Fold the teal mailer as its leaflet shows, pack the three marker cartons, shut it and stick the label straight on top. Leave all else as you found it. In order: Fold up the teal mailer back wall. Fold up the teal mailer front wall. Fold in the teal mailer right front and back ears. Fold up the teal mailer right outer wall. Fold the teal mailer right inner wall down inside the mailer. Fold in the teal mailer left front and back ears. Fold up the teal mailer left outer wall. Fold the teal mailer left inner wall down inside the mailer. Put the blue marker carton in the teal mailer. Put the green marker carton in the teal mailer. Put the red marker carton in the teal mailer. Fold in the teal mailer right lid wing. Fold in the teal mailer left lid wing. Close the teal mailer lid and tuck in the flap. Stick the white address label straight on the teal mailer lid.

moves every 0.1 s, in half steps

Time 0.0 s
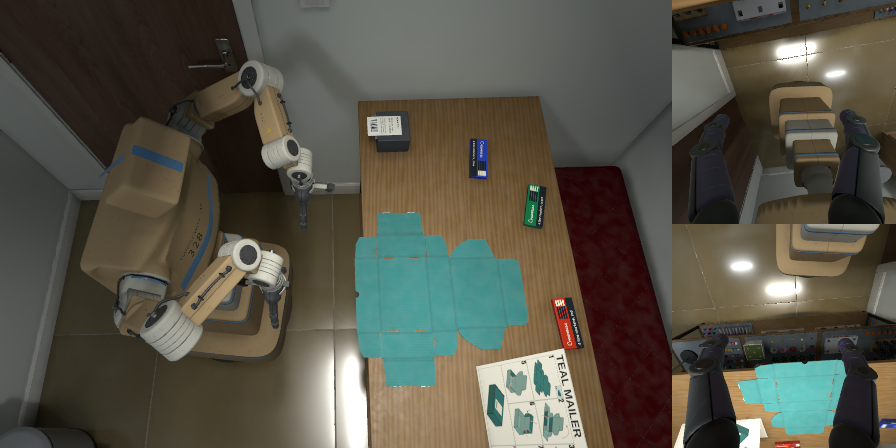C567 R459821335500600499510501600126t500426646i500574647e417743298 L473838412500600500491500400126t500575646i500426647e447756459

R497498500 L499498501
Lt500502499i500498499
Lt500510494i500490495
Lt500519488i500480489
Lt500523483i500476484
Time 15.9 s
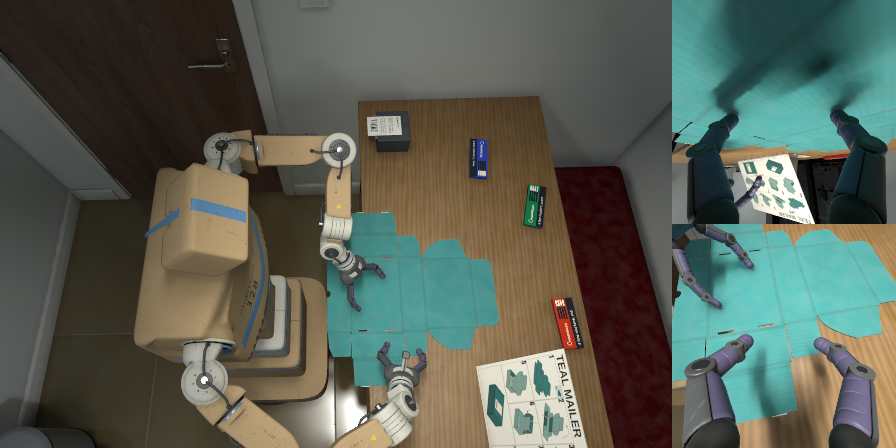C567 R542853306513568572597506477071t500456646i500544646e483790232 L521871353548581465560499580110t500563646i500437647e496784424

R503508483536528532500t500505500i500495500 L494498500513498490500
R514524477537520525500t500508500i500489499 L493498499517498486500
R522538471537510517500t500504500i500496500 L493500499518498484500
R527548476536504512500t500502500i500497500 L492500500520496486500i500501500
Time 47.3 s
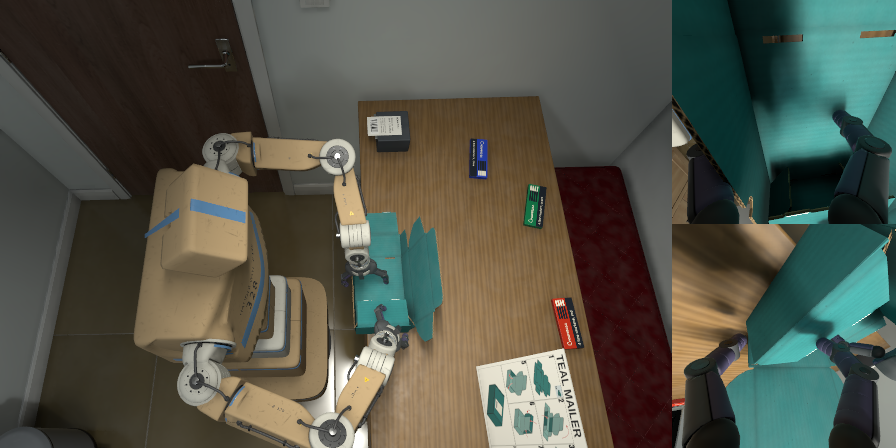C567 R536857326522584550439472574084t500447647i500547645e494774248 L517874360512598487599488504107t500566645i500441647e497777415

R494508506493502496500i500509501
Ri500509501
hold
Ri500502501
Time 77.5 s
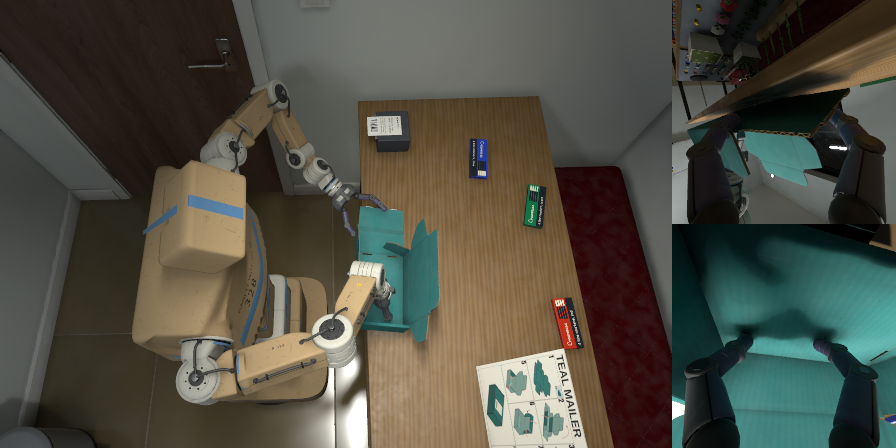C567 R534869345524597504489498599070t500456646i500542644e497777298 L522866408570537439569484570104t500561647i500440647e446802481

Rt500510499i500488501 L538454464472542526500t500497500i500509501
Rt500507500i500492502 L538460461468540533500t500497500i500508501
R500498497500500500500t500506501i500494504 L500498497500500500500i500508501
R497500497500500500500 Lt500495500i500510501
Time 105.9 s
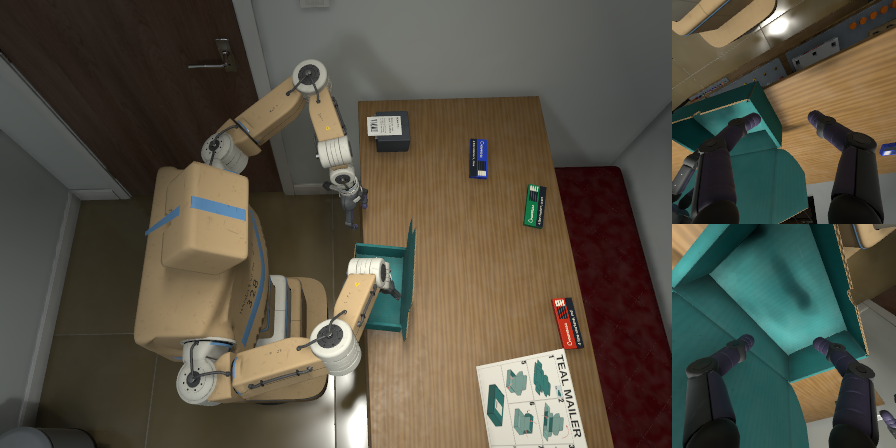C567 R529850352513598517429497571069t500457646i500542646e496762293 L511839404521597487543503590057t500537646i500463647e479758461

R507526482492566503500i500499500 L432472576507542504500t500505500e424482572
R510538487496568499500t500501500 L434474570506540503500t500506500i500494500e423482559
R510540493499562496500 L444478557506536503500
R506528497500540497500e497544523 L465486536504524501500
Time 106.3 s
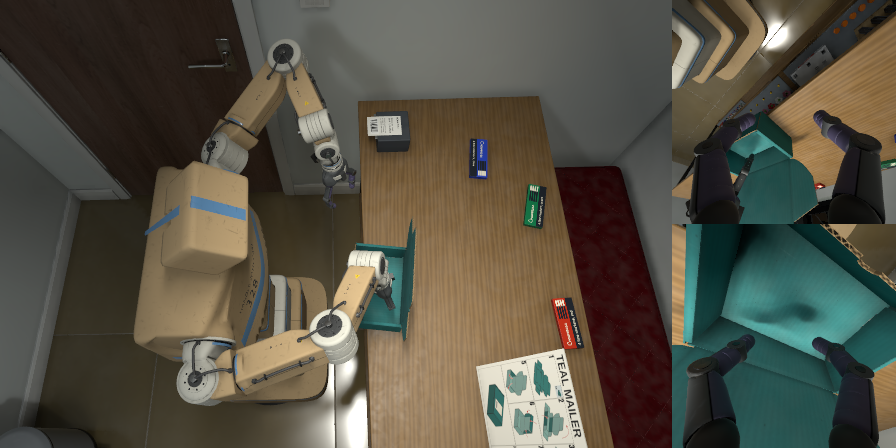C567 R531857349518598506468500595067t500458646i500542647e496769300 L499834418517598486566500575070t500544646i500457647e463755474

Re500536508 L485494513
Re500536497 L494498500
Re500538497
R500504497500506497500
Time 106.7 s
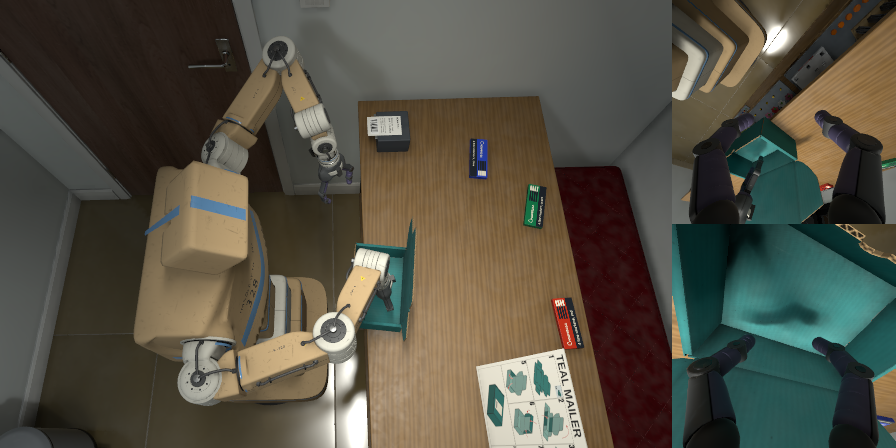C567 R532859349519598505475500597067t500458646i500542647e496777299 L497834420516598486569500572072t500545646i500456647e461755476

R506522497500528497500
R511536500501542496500
R516542501501532496500
R518534498501516496500
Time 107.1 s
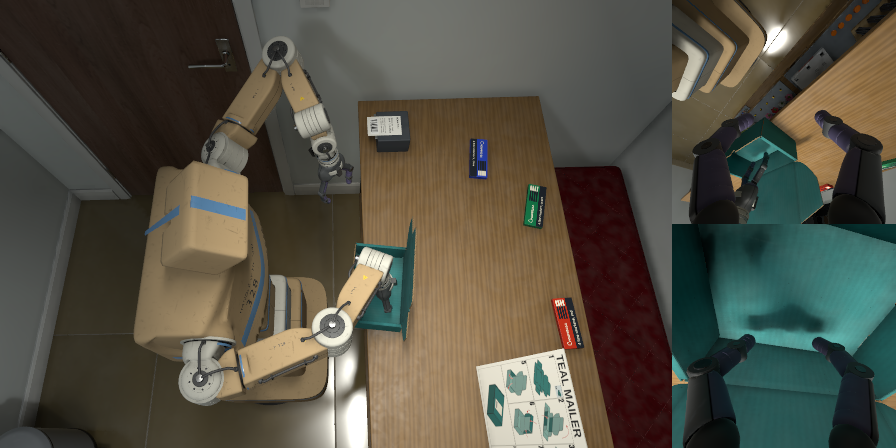C567 R534866349521598501496500600067t500458646i500542647e494782304 L497834421515598486569500572072t500545646i500456647e461755476

R510518496
hold
hold
hold
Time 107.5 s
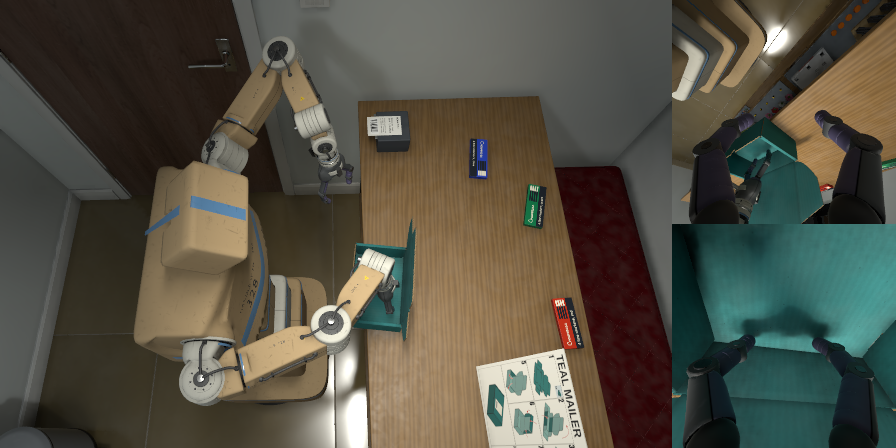C567 R536868349523597501498500600067t500458646i500542647e493784305 L497834420515598486569500572072t500545646i500456647e461755476

hold
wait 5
B501500500
hold
B502500500
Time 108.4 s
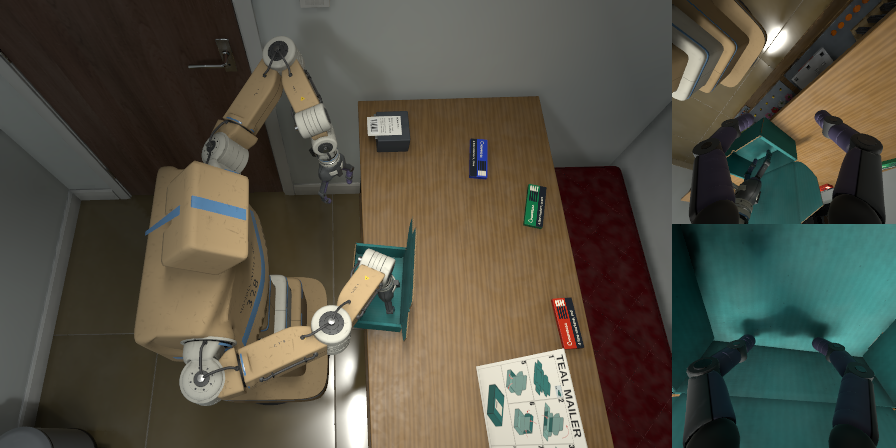C567 R536868349523597501498500600067t500458646i500542647e494784305 L497834421515598486569500572072t500545646i500456647e461755476

hold
B502500500
B503500500
B504500500
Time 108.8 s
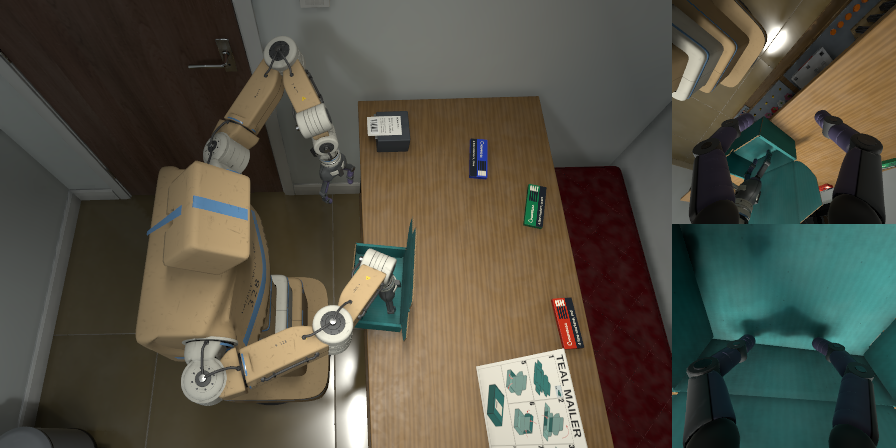C567 R537868349523597501498500600067t500458646i500542647e494784305 L498834421515598486569500572072t500545646i500456647e462755476

B503500500
B503500500
B504500500
B505500500
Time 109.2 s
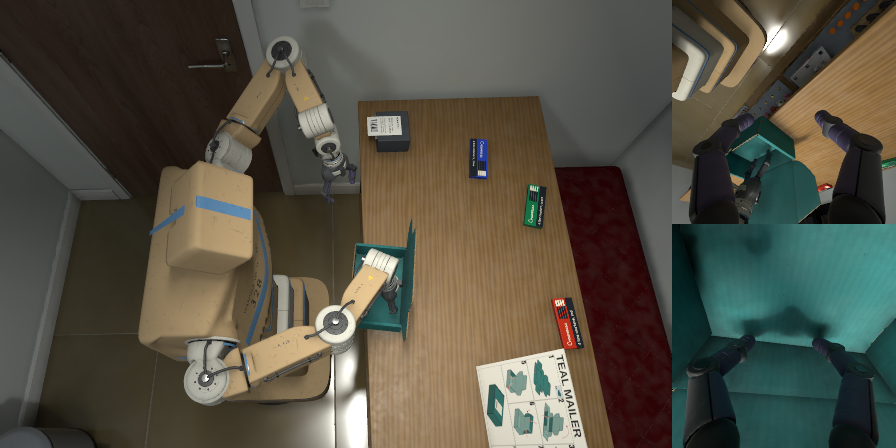C567 R539868349523597501498500600067t500458646i500542647e496784305 L500834421515598486569500572072t500545646i500456647e464755476

B505500500
B505500500
B505500500
B505500500
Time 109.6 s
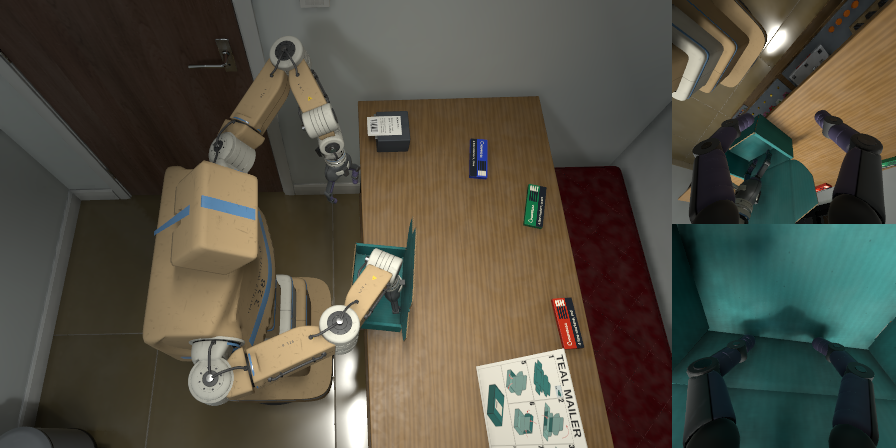C567 R541868349523597501498500600067t500458646i500542647e498784305 L502834421515598486569500572072t500545646i500456647e466755476

B505500500
Rt500501500 B505500500
B505500500
B506500500
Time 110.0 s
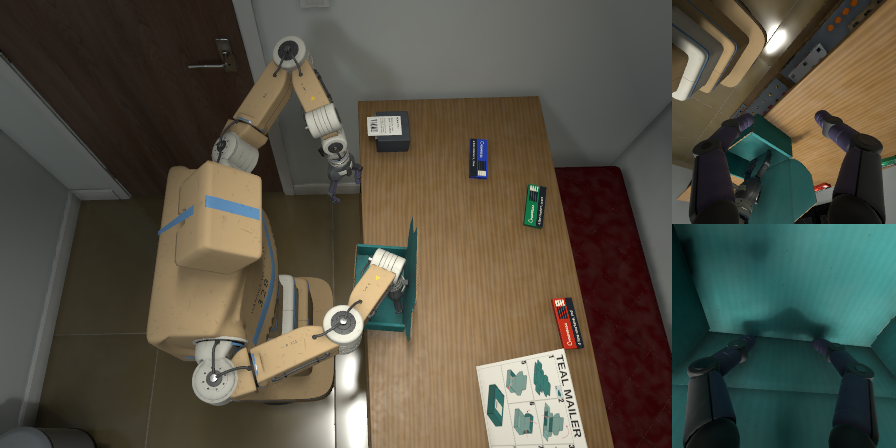C567 R543868349523597501498500600066t500459646i500542647e500784306 L504834421515598486569500572072t500545646i500456647e468755476

B506500500
B506500500
B506500500
B506500500
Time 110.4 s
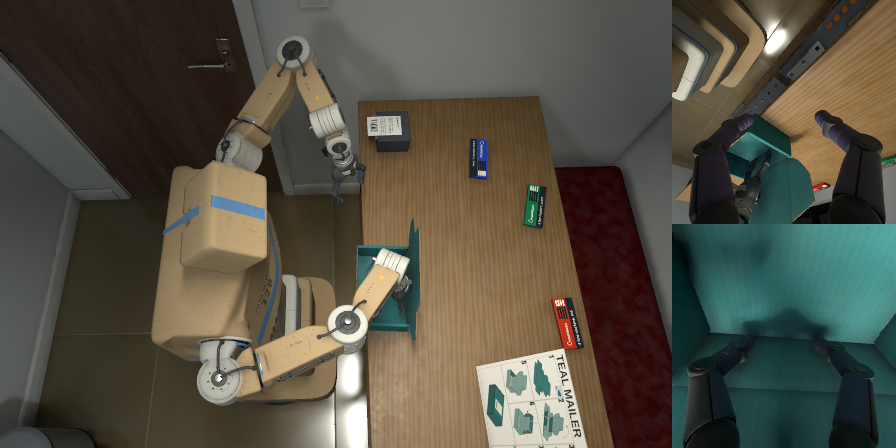C567 R546868349523597501498500600066t500459646i500542647e503784306 L506834421515598486569500572072t500545646i500456647e470755476

B506500500
B505500500
B505500500
Rt500499500 B505500500
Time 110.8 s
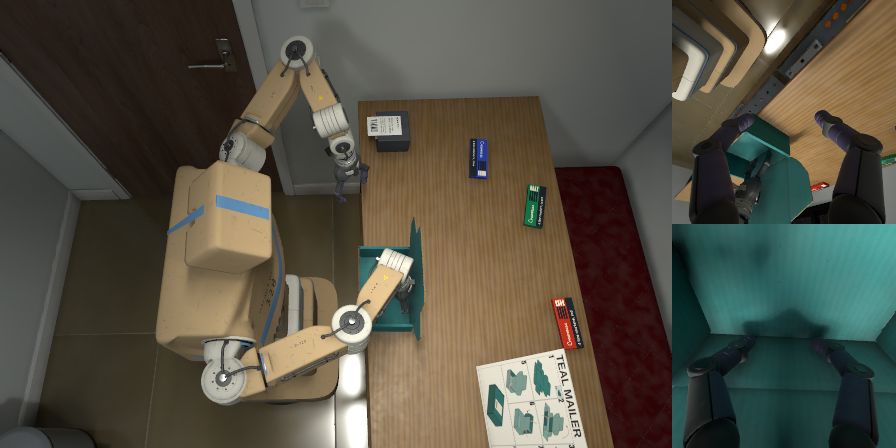C567 R548868349523597501498500600066t500459646i500542647e505784306 L508834421515598486569500572072t500545646i500456647e473755476

B506500500
B506500500
B505500500
B504500500
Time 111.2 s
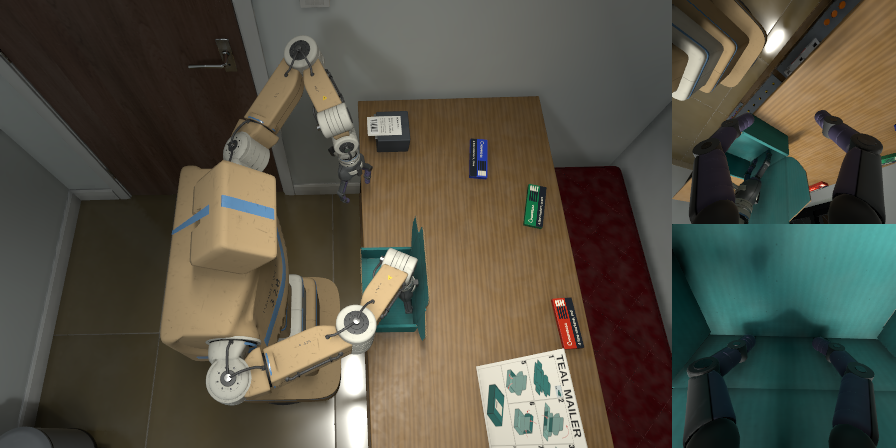C567 R550868349522597501498500600067t500458646i500542646e507784306 L511834421515598486569500572072t500545646i500456647e475755476

B504500500
B504500501
B504500501
B504500500
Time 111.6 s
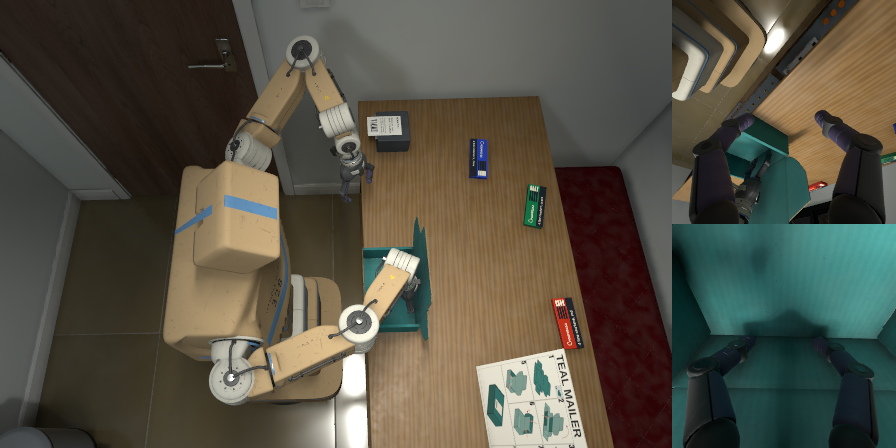C567 R552868350523597501498500600067t500458646i500542646e509784306 L512834421515598486569500572072t500545646i500456647e476755476

B504500500
Ri500499500
B502499500
B502500500
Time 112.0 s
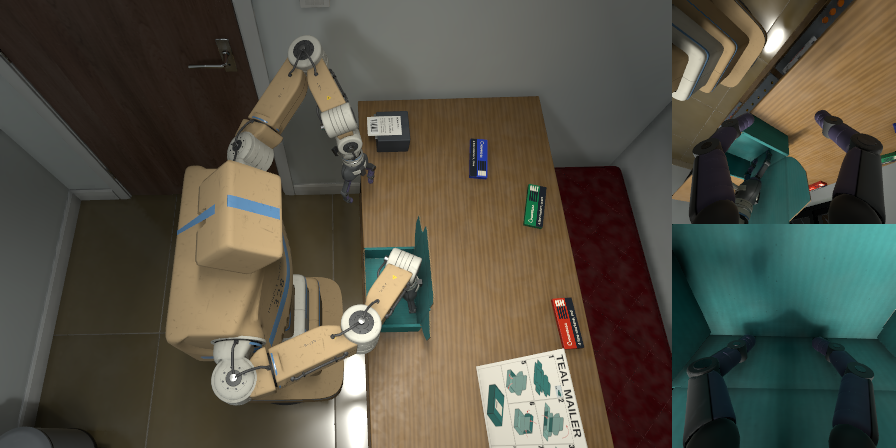C567 R553868350523597501498500600066t500458646i500541647e510784306 L513834421515598486569500572072t500545646i500456647e477755476

B502500500
B502500500
hold
hold
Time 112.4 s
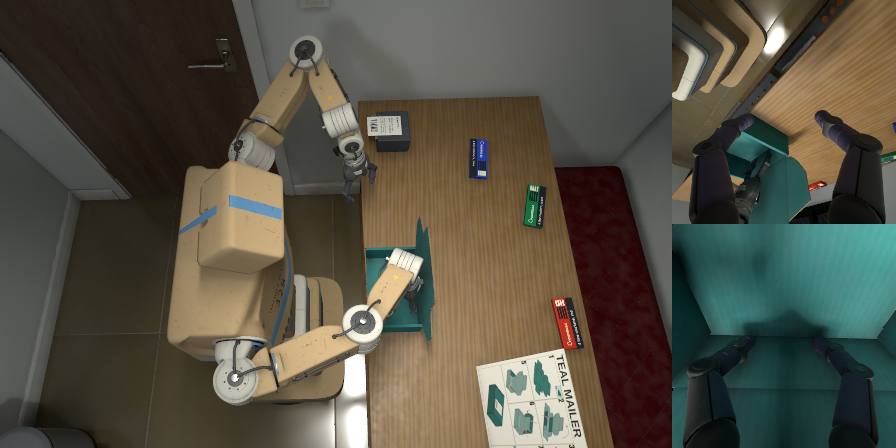C567 R553868350522597501498500600066t500458646i500541647e511784306 L514834421515598486569500572072t500545646i500456647e478755476

hold
B501500500
B503500500
B505500500
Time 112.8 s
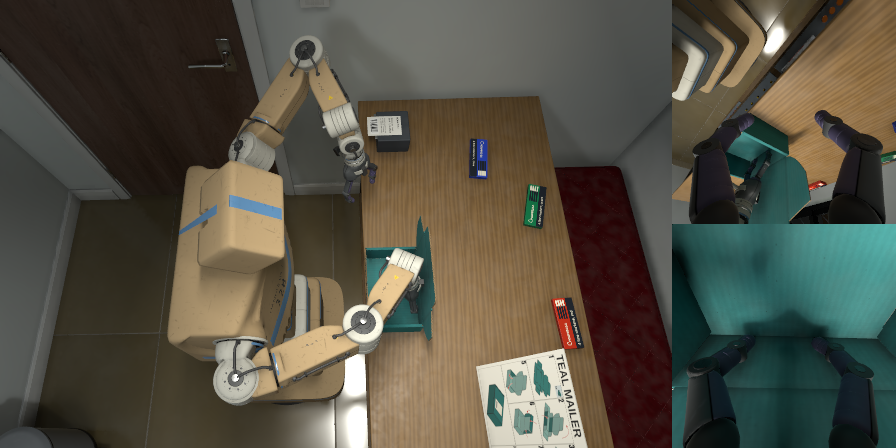C567 R554868350523597501498500600066t500458646i500541647e511784306 L515834421515598486569500572072t500545646i500456647e479755476

B507500500
B509500500
B510500500
B510500500
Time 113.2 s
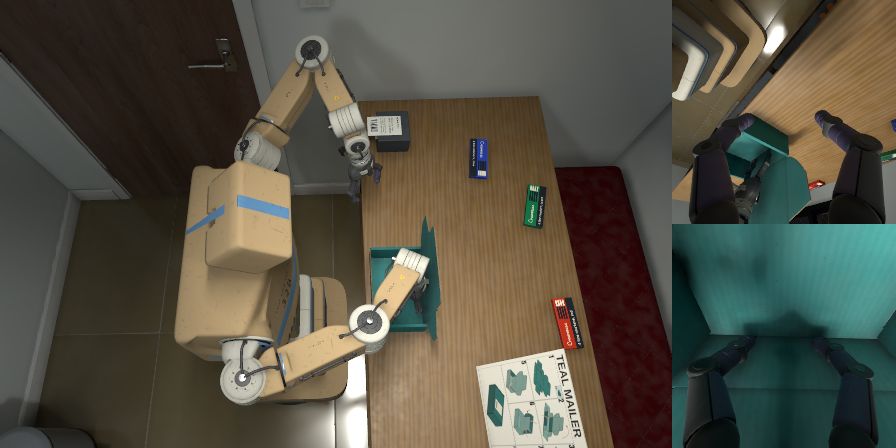C567 R558868350522597501498500600066t500458646i500541646e515784306 L519834421515598486569500572072t500545646i500456647e482755476

B509500500
B508500500
B506500500
B504500500
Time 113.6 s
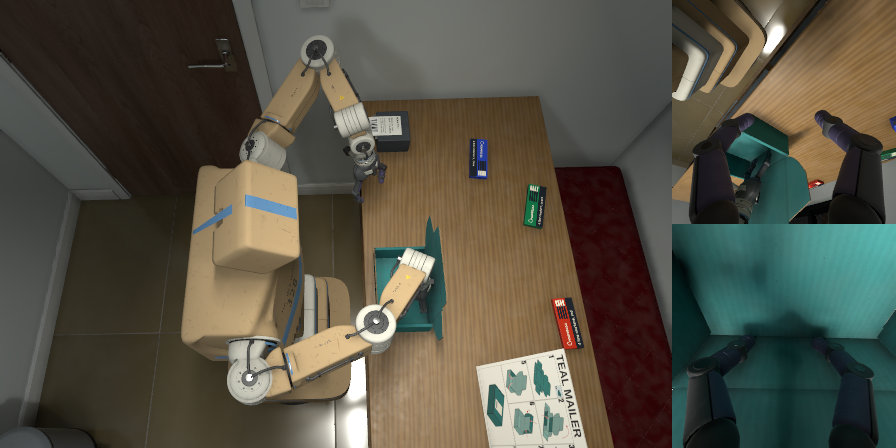C567 R561868350523597501498500600066t500458646i500541646e518784306 L521834421515598486569500572072t500545646i500456647e485755476

hold
hold
hold
R475478497500496500500
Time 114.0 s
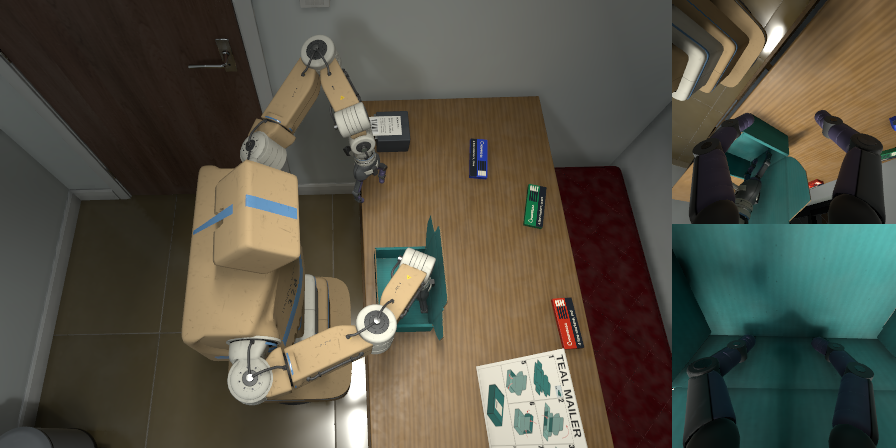C567 R561868350523597501498500600066t500458646i500541646e518784306 L522834421515598486569500572072t500545646i500456647e486755476

R453456499500488500500i500501500
R448440499499464504500e515444464
R455436501497440509500t500499500i500502500e510422473
R460438503496424510500e504414479
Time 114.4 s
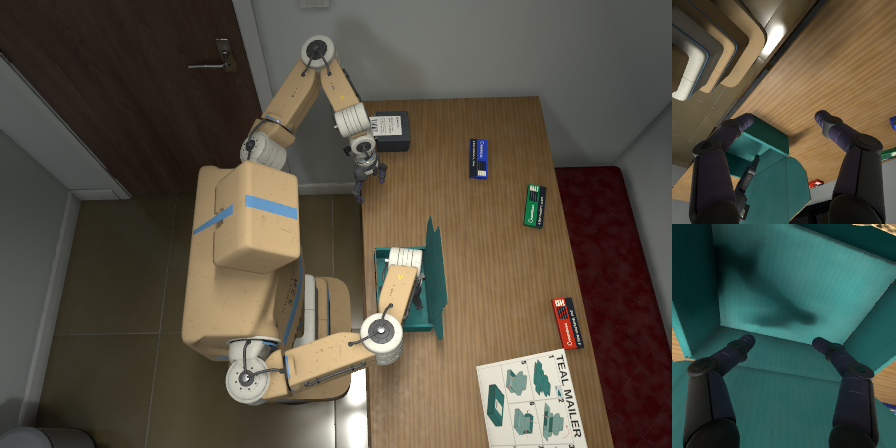C567 R552858350520598505475500597067t500458646i500542646e522774299 L522834421515598486569500572072t500545646i500456647e486756476

R465444507499416507500e501432476
R473456513503416503500t500499500e501458476
R480468520510416498500t500499500i500501500e503472472
R486478526514414494500e504484470
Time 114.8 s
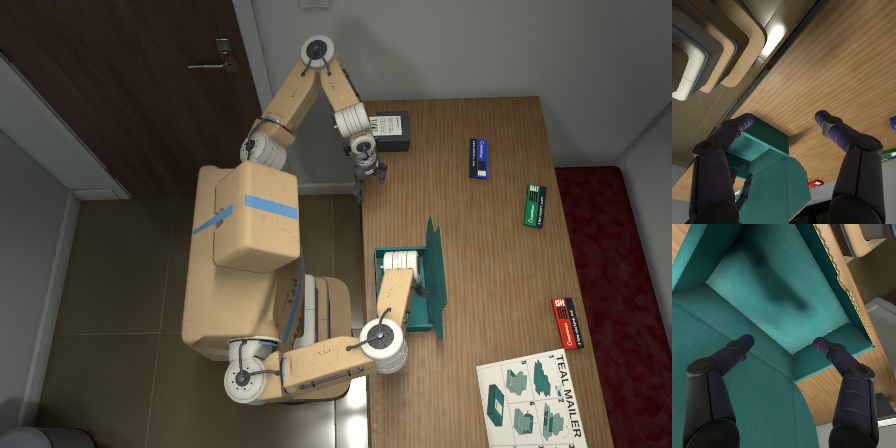C567 R546849354511598518420498561069t500457646i500543646e522763293 L522834421515598486569500572072t500545646i500456647e486756476

R492486528518416493500t500499500
R493490533521418490500
R493492535524428490500
R492496548528444491500
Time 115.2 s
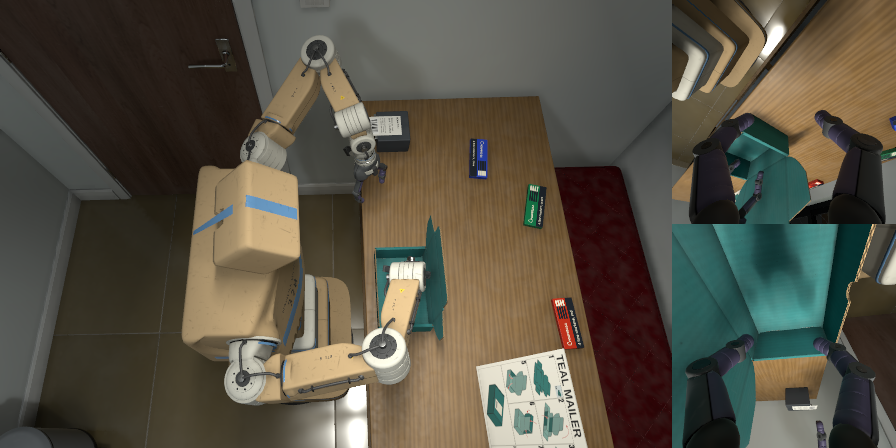C567 R545847362502593537400499509070t500456646i500543646e523763288 L522834421515598486569500572072t500545646i500456647e486756476

R495500562532464493500
R497504575537482497500
R497510578537494500500
R496520555528500500500
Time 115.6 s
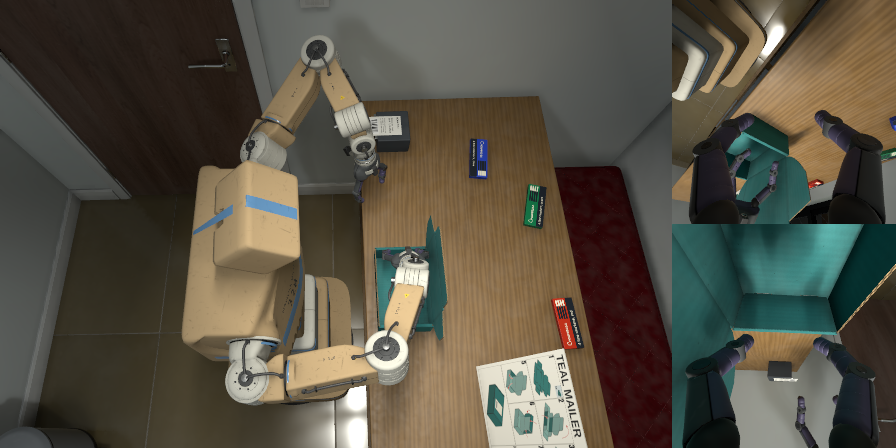C567 R544849378498582557400500496070t500456646i500543646e524772289 L522834421515598486569500572072t500545646i500456647e486756476

R497528528517502500500
R499530510
R497528503
R497524497
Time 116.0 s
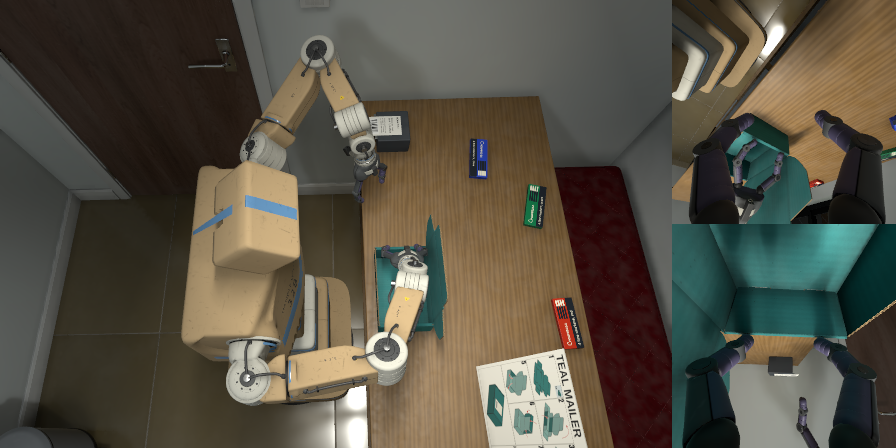C567 R544853381498578562400500497071t500456646i500543646e524779289 L521834421516598486569499572072t500545646i500456647e486756476

R497528494
hold
Ri500501502
hold
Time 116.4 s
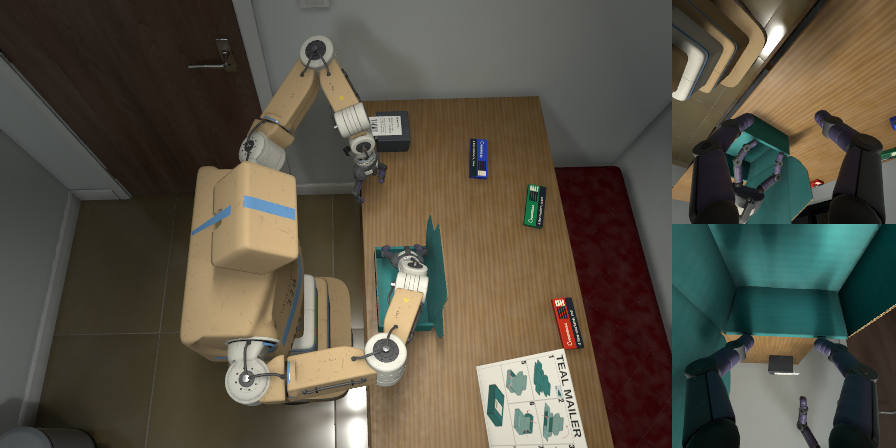C567 R544853382498577563400500497071t500456646i500544645e524780289 L521834421515598486569500572072t500545646i500456647e486756476

hold
R496520493t500499501i500500503
R496512493
R494494494
